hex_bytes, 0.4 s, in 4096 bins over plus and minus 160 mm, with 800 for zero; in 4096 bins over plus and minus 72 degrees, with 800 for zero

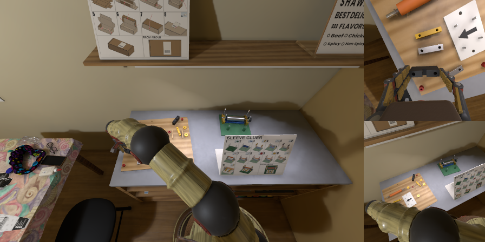R -350 858 406, -1 100 1, 96 1 -28, 84. Base. Camera 931, 0 79 61, 100 -1 0

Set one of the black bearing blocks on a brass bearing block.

8C99215BC80580483B70D800800800
